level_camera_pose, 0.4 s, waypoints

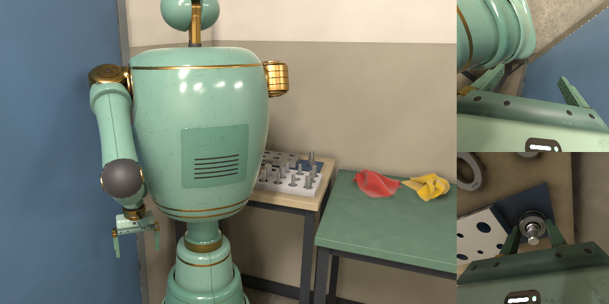R -28 554 1749, 5 100 9, -88 0 47, 51. L -287 673 1049, 0 100 0, -95 0 -31, 110. Base. Camera 1448, 0 31 95, 100 0 0
R493639687505600509412500547051 L428668512500600500405500469110 B500500500

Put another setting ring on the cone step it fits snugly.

R493640687505600509412500547041
